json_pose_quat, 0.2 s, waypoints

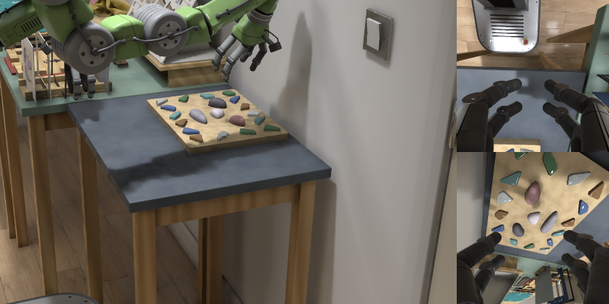R 565 -4 162, -18 39 -90, -91 -41 1, 85, tips 18 -51 147, 18 50 147, -18 50 147, -18 -50 147. L 220 186 75, 3 0 -100, 0 100 0, 30, tips 18 23 147, 18 -23 146, -18 -23 147, -18 23 146. Base. Camera -178 -1640 757, 37 83 -42, 92 -40 2
{"right": {"position": [0.565, -0.004, 0.162], "rotation": [0.117, -0.820, 0.528, 0.187], "gripper": 0.085, "thumb": [0.018, -0.051, 0.147], "index": [0.018, 0.050, 0.147], "middle": [-0.018, 0.050, 0.147], "ring": [-0.018, -0.050, 0.147]}, "left": {"position": [0.220, 0.186, 0.075], "rotation": [0.015, -0.001, 1.000, 0.000], "gripper": 0.030, "thumb": [0.018, 0.023, 0.147], "index": [0.018, -0.023, 0.146], "middle": [-0.018, -0.023, 0.147], "ring": [-0.018, 0.023, 0.146]}, "base": [0.000, 0.000, 0.000]}

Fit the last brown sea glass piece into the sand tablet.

{"done": true}
